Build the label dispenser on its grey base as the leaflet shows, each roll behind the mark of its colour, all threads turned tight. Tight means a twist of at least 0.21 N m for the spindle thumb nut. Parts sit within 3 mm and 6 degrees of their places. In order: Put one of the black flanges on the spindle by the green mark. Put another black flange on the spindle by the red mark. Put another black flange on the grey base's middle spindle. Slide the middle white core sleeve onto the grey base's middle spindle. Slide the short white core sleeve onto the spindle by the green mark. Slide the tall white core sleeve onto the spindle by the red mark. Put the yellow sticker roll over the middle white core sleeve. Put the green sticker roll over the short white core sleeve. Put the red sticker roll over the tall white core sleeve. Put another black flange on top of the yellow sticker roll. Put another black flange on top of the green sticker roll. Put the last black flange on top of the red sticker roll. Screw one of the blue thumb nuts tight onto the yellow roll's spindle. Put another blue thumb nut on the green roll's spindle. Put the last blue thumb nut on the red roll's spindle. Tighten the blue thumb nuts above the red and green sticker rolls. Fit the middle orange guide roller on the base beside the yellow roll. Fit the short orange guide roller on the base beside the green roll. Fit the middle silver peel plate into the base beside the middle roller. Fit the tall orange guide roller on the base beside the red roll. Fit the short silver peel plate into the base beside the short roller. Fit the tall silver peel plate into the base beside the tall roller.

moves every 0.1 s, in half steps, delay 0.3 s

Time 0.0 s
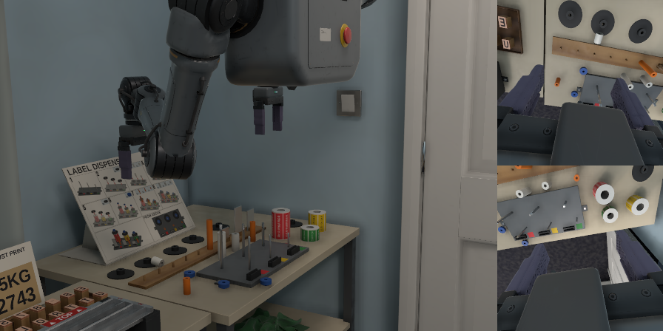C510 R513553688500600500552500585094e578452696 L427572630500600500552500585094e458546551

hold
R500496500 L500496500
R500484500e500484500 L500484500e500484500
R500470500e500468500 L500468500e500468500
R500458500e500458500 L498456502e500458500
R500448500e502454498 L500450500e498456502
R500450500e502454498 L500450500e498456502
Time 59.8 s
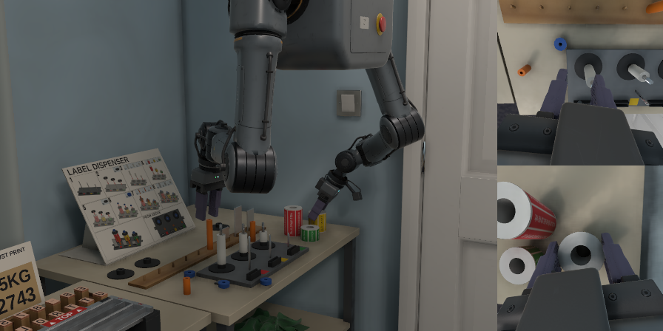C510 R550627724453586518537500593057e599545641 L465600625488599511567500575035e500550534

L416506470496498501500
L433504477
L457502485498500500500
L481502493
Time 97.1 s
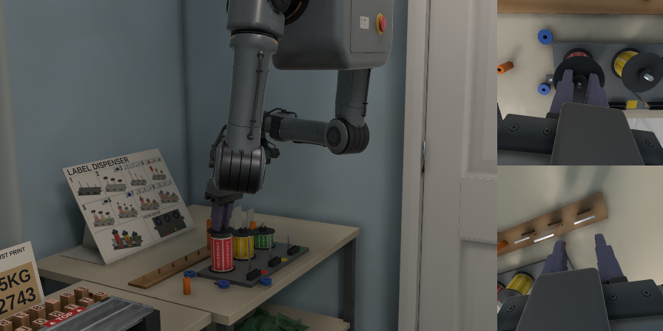C510 R500603718488599507566503575040e563551646 L477609629484598513566500575021e493550532

hold
R500480498 L500506500
R501462492500500500507 L500510500500500500513
R500458465500498498500
R505466434499496496500
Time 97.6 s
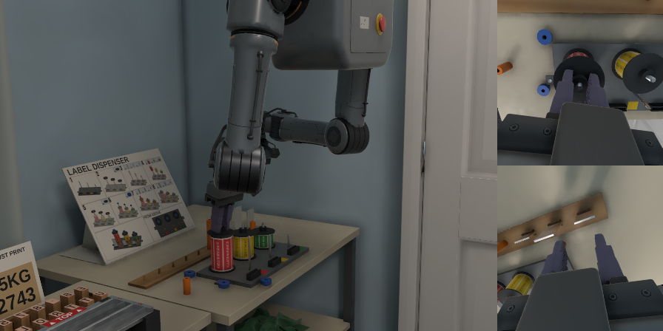C510 R500602718488599507566503575040e563551646 L477610630484598513566500575021e493550532

R507486411499496496500
R507508399497496496500
R506520397497496496500
R506522397497496496500 L500498500
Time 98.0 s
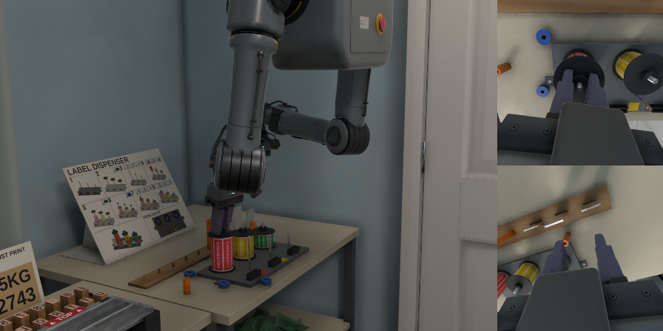C510 R500594708489599507565502576042e566550637 L477611629484598513566500575022e493550532

R508522397497494496500 L500480500
R506522397 L497460496
R505522400498496498500 L481454485
R507524399497494496500 L459458473498500498506
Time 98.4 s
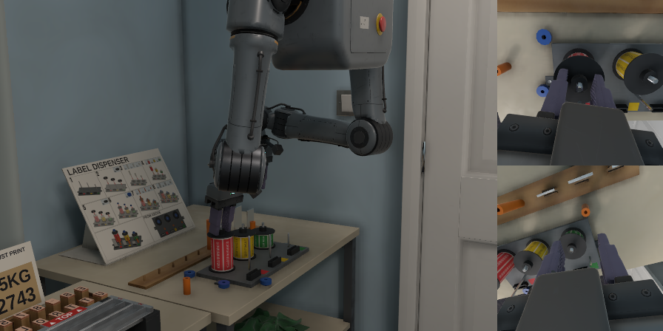C510 R501597688492600506563501578047e578549633 L477611630484598513566500575034e493550532

R504524398497494496500 L435476457495500497500
R506522397497496496500 L419496445495500497500
R506522397498496498500 L412506438493500497500
R504522398498496498500 L414508440493500497500
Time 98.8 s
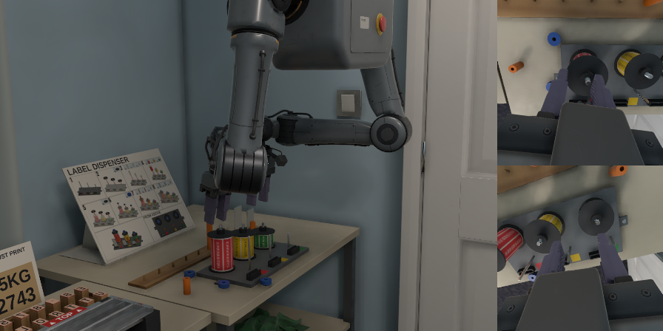C510 R503603663494600504559500580047e594547641 L471601625485598513567500575034e497550529

R505522400497496496500 L431506453496500499500
R504522398497494496500 L453504466496498499500
R506524397497494496500 L476502482
R507526399495496497500
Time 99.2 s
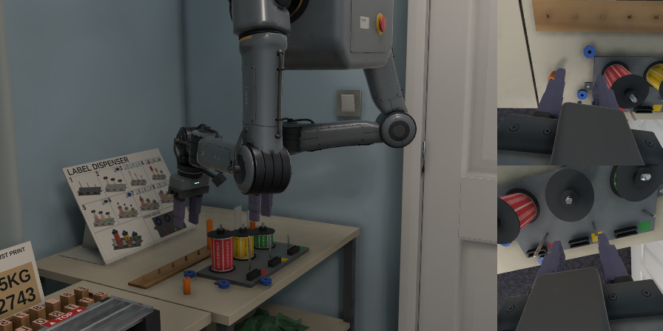C510 R505607643496600503557500582047e596546650 L455602614488599509567501575040e505550529

R506536406495496497500
R505550414498496498500 L500500500
R502572443
R499588474498498500500e456506506
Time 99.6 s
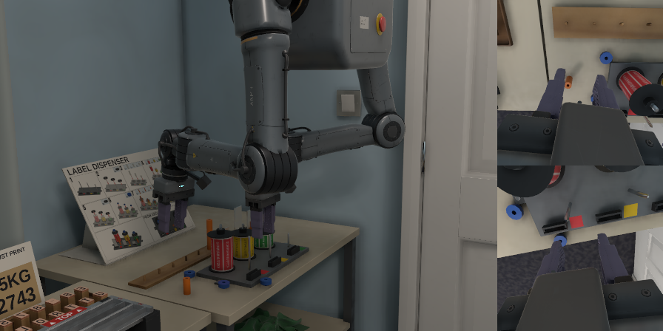C510 R506612620499600501554500584047e589548656 L448603609489599507566502575040e506550531

R501576492
R500550498
R500526500
hold
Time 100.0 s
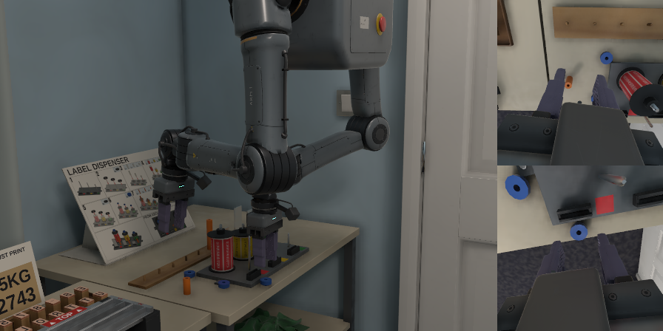C510 R507630607500600501552499585047e576550658 L448603609488599507566503575040e506550530

hold
hold
R500510500
R500520500500500500460
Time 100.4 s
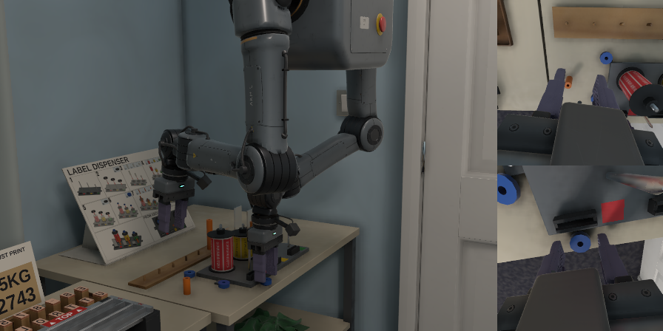C510 R507635607500600500552500585047e575550657 L448603609488599507566503575040e506550530

R500518500500500500460
R500514500500500500460
hold
hold
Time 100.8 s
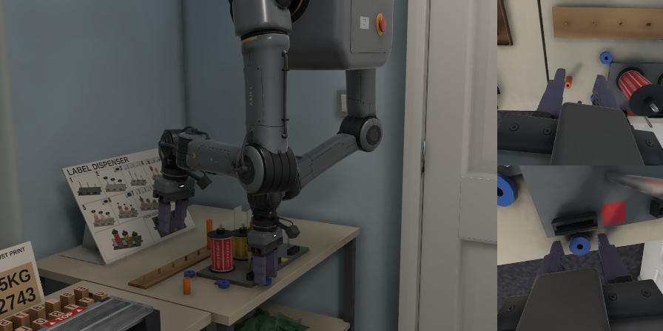C510 R507637607500600500552500585047e574550657 L448603609488599507566502575040e506550530

R500500500500500500460
hold
hold
hold
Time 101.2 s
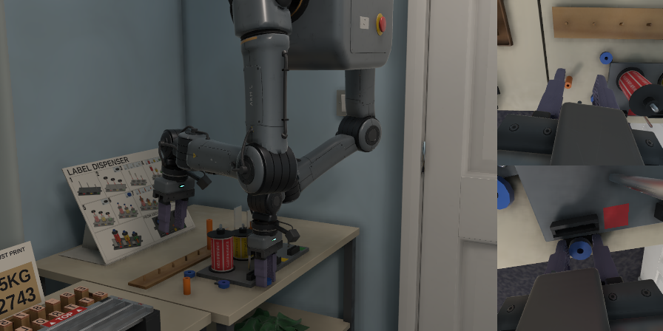C510 R507639607500600500552500585029e574550657 L448603609488599507566502575040e506550530

R500480500
R500456500
R499428506
R495408517
R485412543
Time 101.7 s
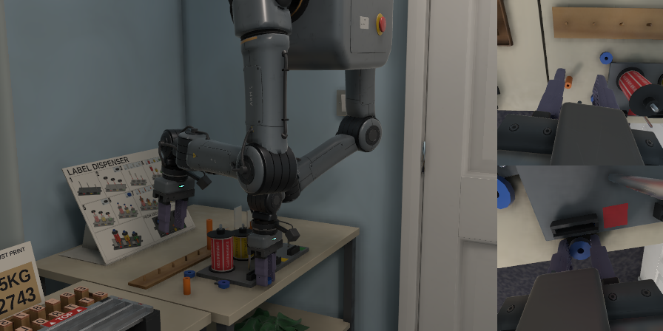C510 R507635607500600500552500585029e576550657 L448603609488599507566502575040e506550530

R477424567
R472434582
R471442586
R471444588
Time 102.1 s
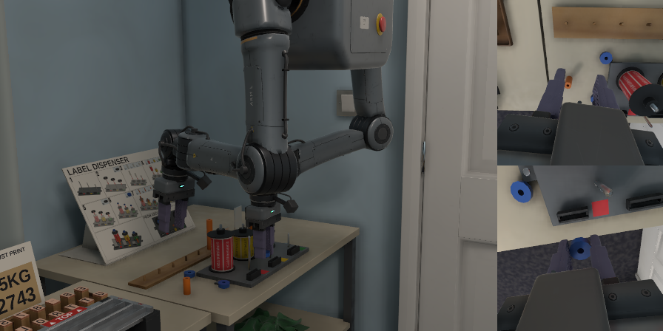C510 R505619611499600500552501585029e583549656 L449603609488599507566502575040e506550530

R471444590
R471444590
R473450586e463504454
R476476573
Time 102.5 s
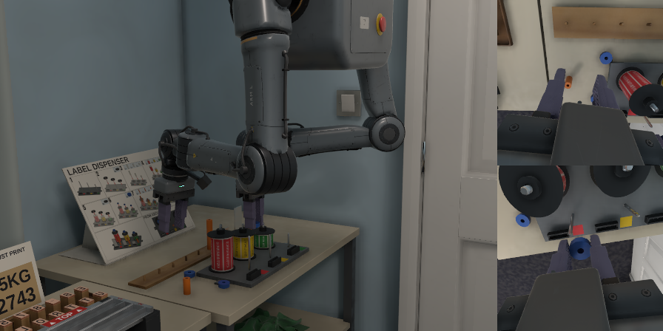C510 R499606630500600499552501585029e588549645 L449603609488599507566502575040e506550530

R482508556
R489548532 L500500500
R495572509
R498562500
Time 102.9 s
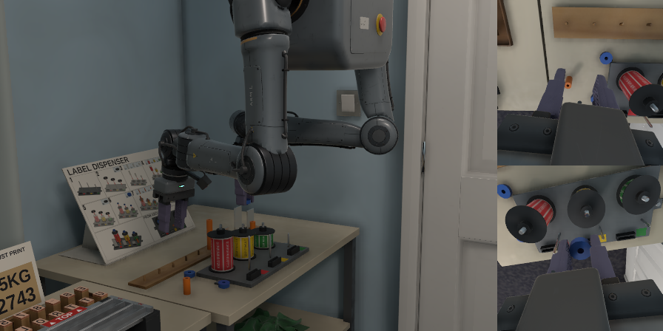C510 R494596648500600499552501585029e582549635 L448603609488599507566502575040e506550530

R500538500
R500518500
hold
hold
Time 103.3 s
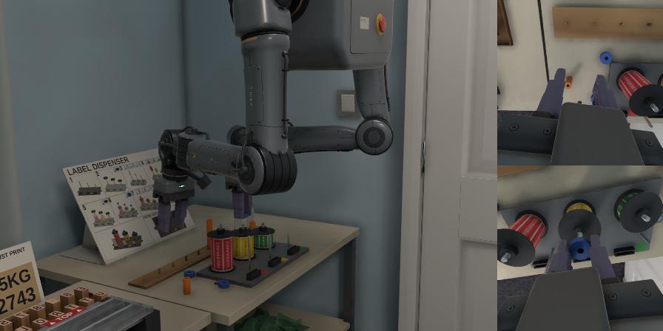C510 R492609652500600500552500585029e581550643 L448603609488599507566502575040e506550530

hold
R500508498
R500514498
R500514500
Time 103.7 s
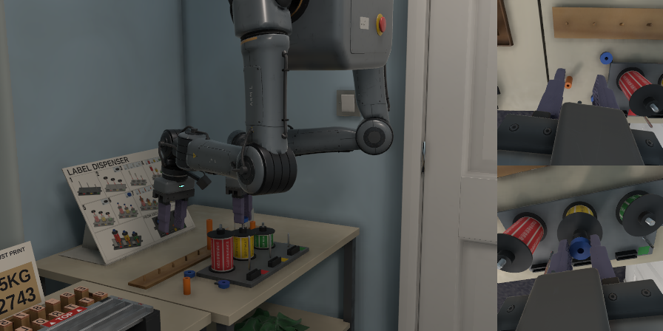C510 R492611652500600500552500585029e581550643 L448603609488599507566502575040e506550530

R500512500
R500508500
hold
hold
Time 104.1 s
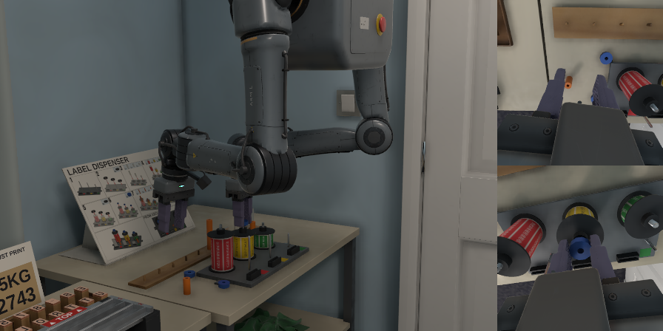C510 R492613652500600500552500585029e581550645 L448603609488599507566502575040e506550530

R500502500500546500500
R500502500500594500500
R500502500500610500500
R500502500500604500510
R500502500500566500504
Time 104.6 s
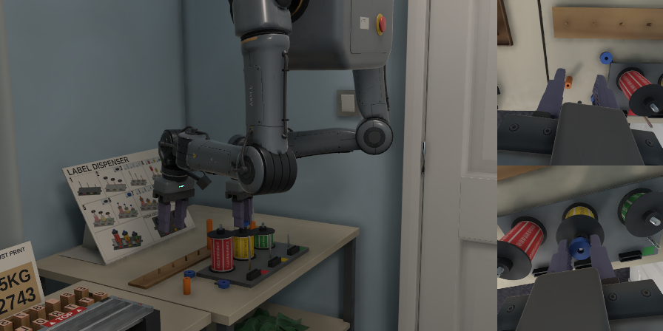C510 R492614652500600500571500571029e582550645 L448603609488599507566502575040e506550530

R499502496
R498502476500500500500
R497500460500494500500
R509500472500492500500
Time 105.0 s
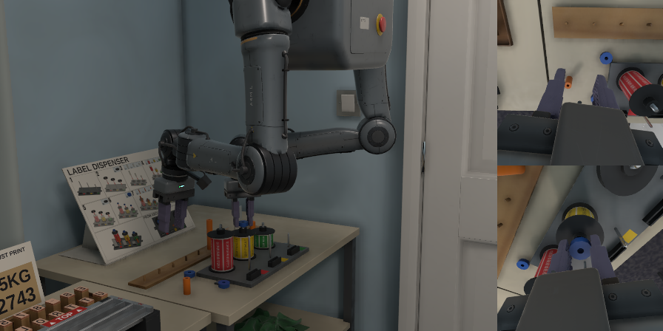C510 R493614652500600500598500519029e583550646 L448603609488599507566502575040e506550530

R518500499498492500500
R508500543498492500500
R487500573500492500500
R478500559502492498500
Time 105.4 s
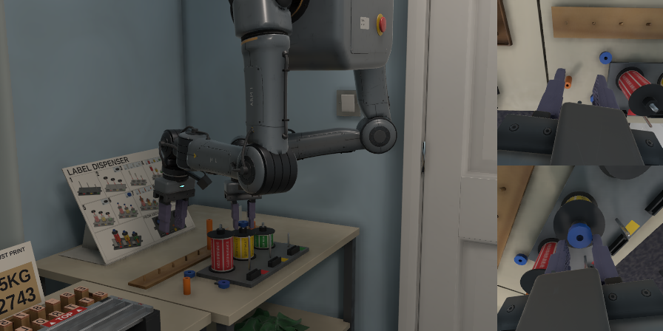C510 R494614647500600500597500523033e585549646 L448603609488599507566503575040e506550530

R478500514502492500500
R494500456500492500500
R519500425500492500500
R526500441500492502500
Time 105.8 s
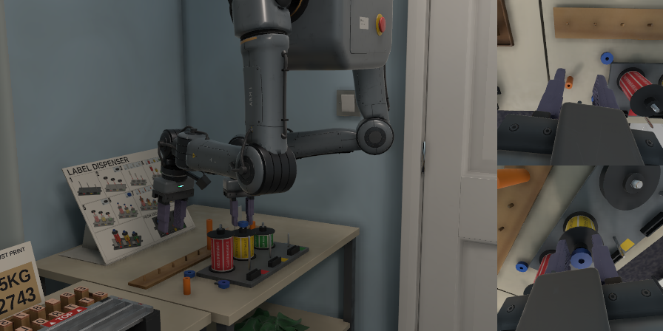C510 R491614658500600500596500529033e580550645 L448603609488599507566502575040e506550530

R522500488498492502500
R500500545498492500500
R478500571500492500500
R471500554502494498500
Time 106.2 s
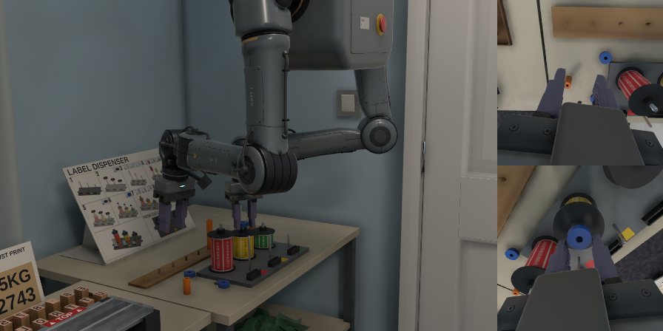C510 R495614647500600501594500535033e585549646 L448603609488599507566503575040e506550530

R475500510502494498500
R501500457500492500500
R528502430500492500500
R533500443498492502500
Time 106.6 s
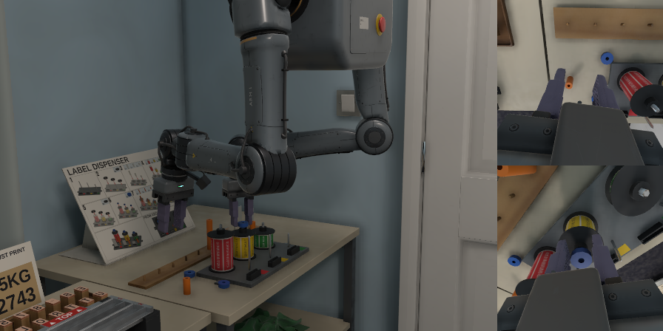C510 R490614657500600500591500541033e579550645 L448603609488599507566502575040e506550530

R525500490498492502500
R496500543500492500500
R469502568500492500500
R463502553500494498500
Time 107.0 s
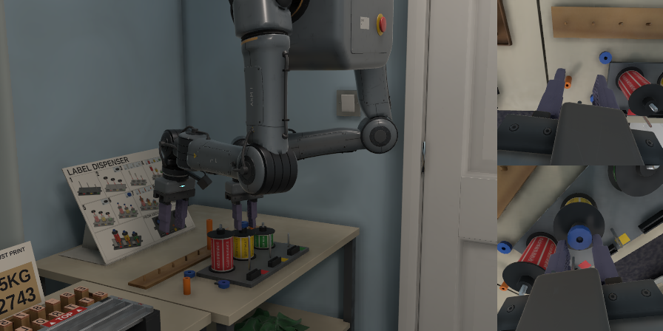C510 R495614647500600500588500547033e586549646 L448603609488599507566503575040e506550530

R475500508500494498500
R506500456502492500500
R537500433502492500500
R540500448498492502500
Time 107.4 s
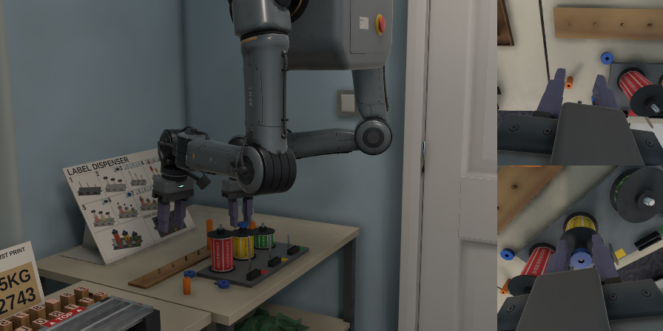C510 R489614657500600499586500552033e578550644 L448603609488599507566502575040e506550530

R525500493498492502500
R492500544500492500500
R461500566500492500500
R456500548500494498500
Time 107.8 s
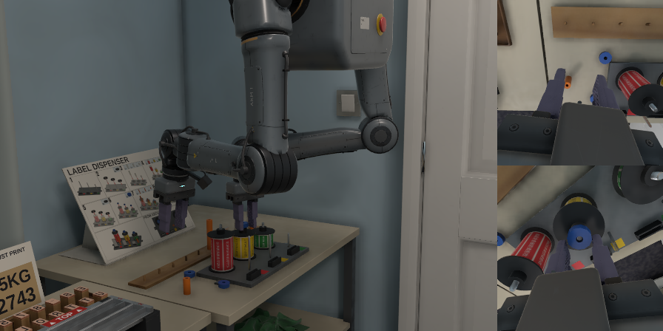C510 R496614648500600500582500557033e586549646 L448603609488599507566503575040e506550530

R474500505502494498500
R513502457502492500500
R546502437500492500500
R547502453498492500500
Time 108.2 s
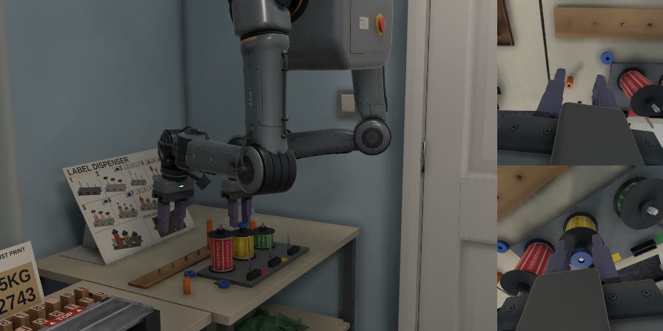C510 R489614657500600499578500562033e578550645 L448603609488599507566502575040e506550530

R526502497498492500500
R483500544500492500500
R452500559500492500500
R452498541500494500500
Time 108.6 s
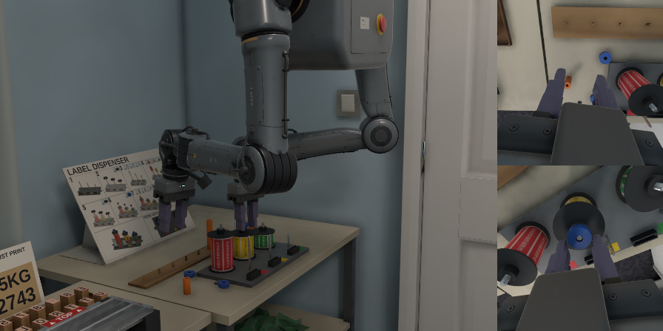C510 R496615648501600500575499566033e585549646 L449603609488599507566502575040e506550531

R474498501500492500500
R517500460500492500500
R553502444500492500500
R552502460500492500500
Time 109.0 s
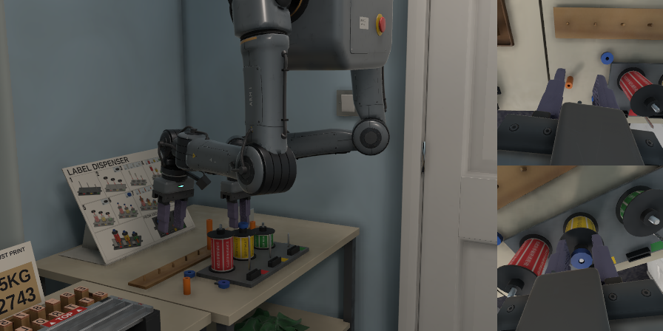C510 R488614656500600500570500572033e577551645 L448602609488599507566502575040e506550530

R526502499500492500500
R479500540498492500500
R444500553498492500500
R447500536502494500500
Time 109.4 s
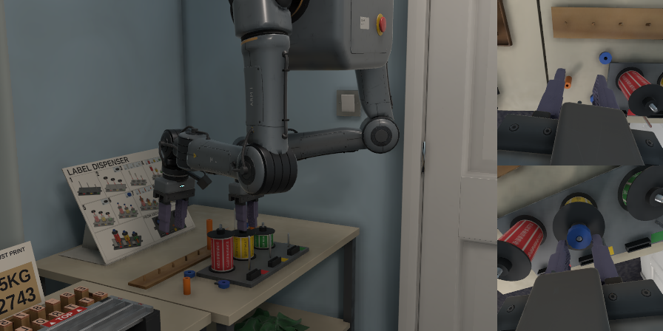C510 R497615649500600500565499576033e586549646 L449603609488599507566502575040e506550530

R471498499502494500500
R522500462500492500500
R560502449500492500500
R564504462500492498500
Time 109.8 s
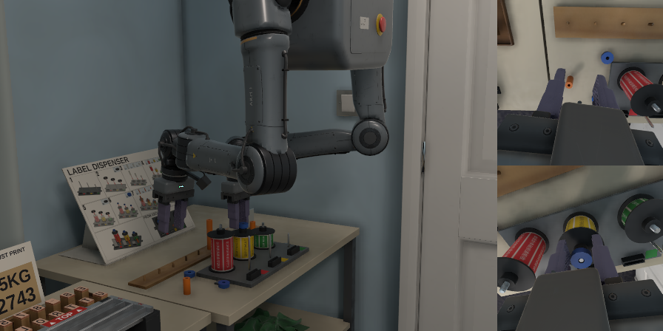C510 R488615656500600500560500580033e577551645 L448602609488599507566502575040e506550530

R534502498498492500500
R474498535498492500500
R437500546500494500500
R431498535502496502500
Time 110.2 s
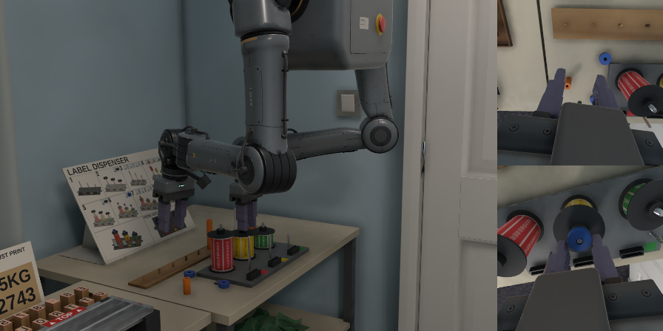C510 R498615649500600501555499584033e587549646 L449603609489599507566502575040e506550530

R467496500502494500500
R528500465500492500500
R567504456500492500500
R574506469497492496500
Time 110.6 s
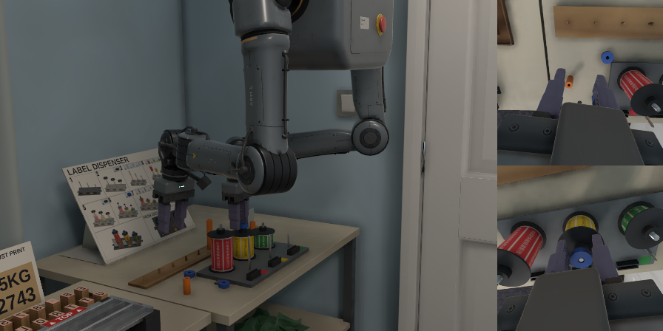C510 R488615655500600500550500586033e577551646 L448602609488599507566503575040e506550530

R538502499498494498500
R485498519
R460498515
R461498511
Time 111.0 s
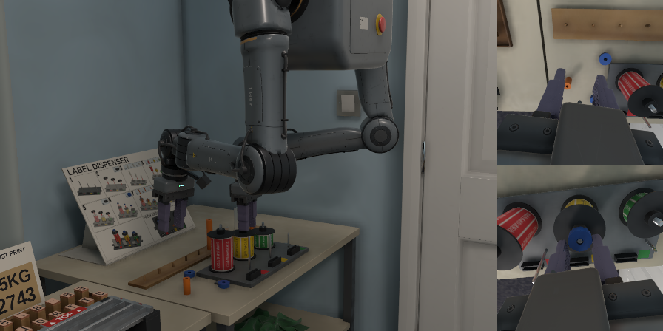C510 R497615649500600500545500589032e586549646 L449603609489599507566502575040e506550531

R483500507500500500500
hold
R504502497
hold
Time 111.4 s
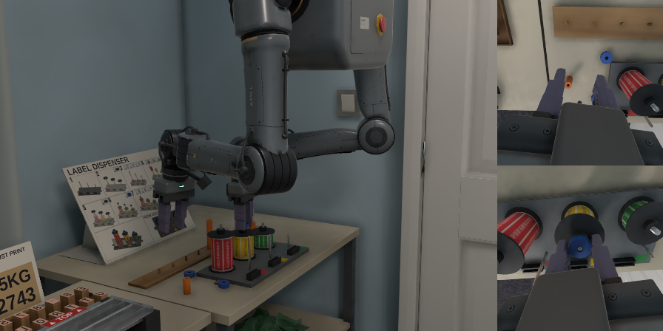C510 R492615652500600500543500590033e581550645 L448602609488599507566503575040e506550530

hold
R500500500500500500468
hold
hold
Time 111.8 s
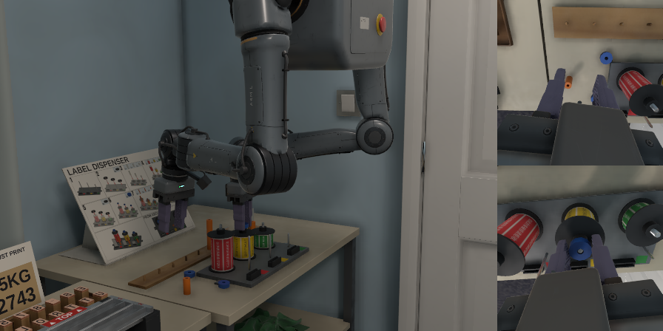C510 R492615652500600500543500590033e581550645 L448603609488599507566502575040e506550530

hold
hold
hold
R500500500500522500500
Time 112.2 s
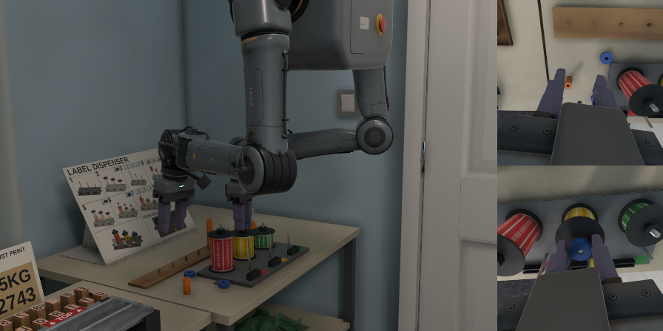C510 R492615652500600500543500590029e581550645 L448603609488599507566502575040e506550530

R500500500500558500500
R502500500500586500500
R500500500500594500500
R500500500500594500500
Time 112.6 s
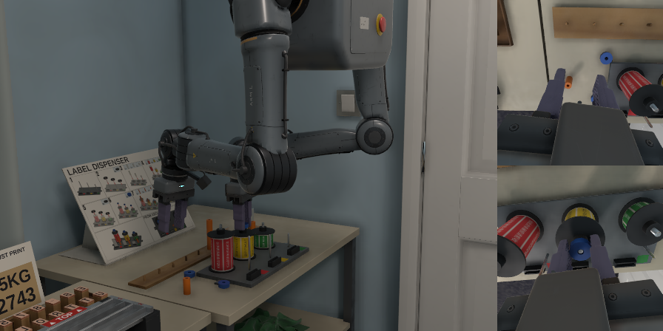C510 R492615652500600500554500584030e582550645 L448603609488599507566502575040e506550530

R500500500500594500500
R500500498502596500500
R500500500502594500500
R500500500500594500500
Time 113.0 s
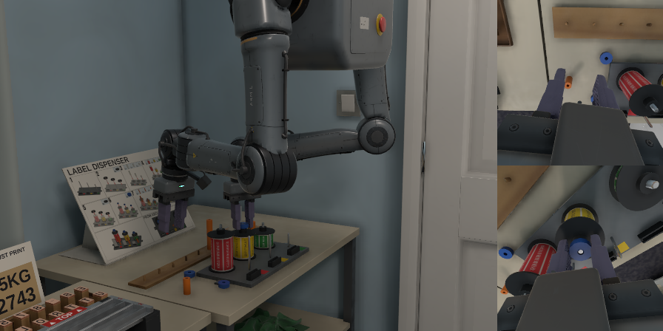C510 R493615652500600499595500530030e582550645 L448603609488599507566502575040e506550530

R500500500500594500500
R500500500500594500500
R500500500500594500500
R500500500500574500500
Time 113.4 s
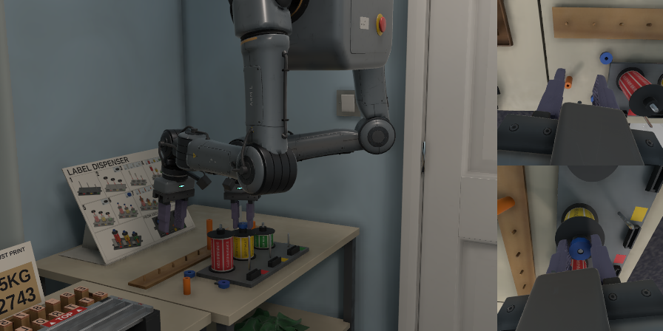C510 R493615652500600500595500469030e582550645 L448603609488599507566502575040e506550530

R500500500502534498500
hold
R500500502500502500500
hold
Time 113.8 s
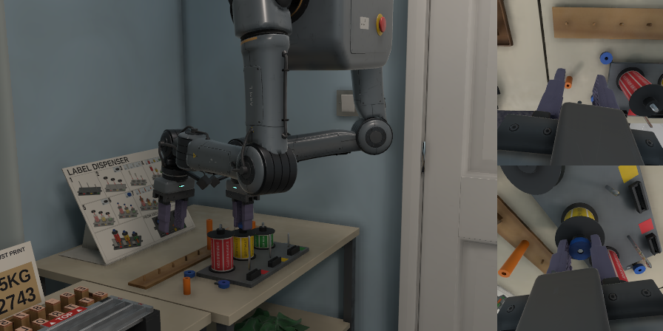C510 R492615652500600500555500416029e579550646 L448603609488599507566503575040e506550530

hold
R500500500500530500500
R500500500500554500500
R500500500500542500500
hold
